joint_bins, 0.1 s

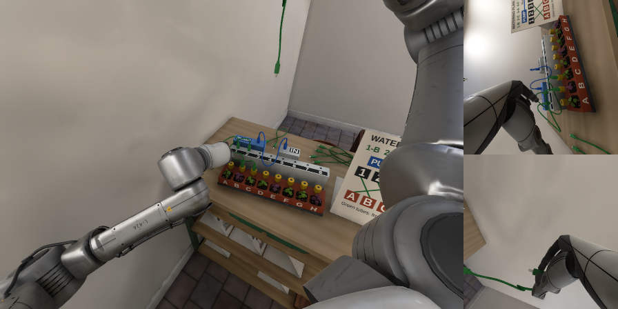R joints 97 81 -47 126 62 -105 5, 563 -368 622, 41 -76 -50, 88 47 0, 0, tips 18 39 122, 19 61 123, 7 48 68, -11 46 60. L joints 53 10 -64 112 13 -66 -13, 562 -211 175, 76 -12 -64, 11 99 -5, 74, tips 9 10 133, 16 -113 134, 7 -47 81, -11 -44 71. Torso joints 702. Base. Head -28 42. Camera 128 -42 607, 65 -35 -67, -47 -88 0

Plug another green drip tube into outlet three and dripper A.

128 126 127 126 126 129 127 0 128 128 128 128 128 128 128 128 128 128 128 128 128 128 128 128 128 128 128 182 128 128 128 128 128 128 128 128 128 128 128 128 128 128 128 128 128 128
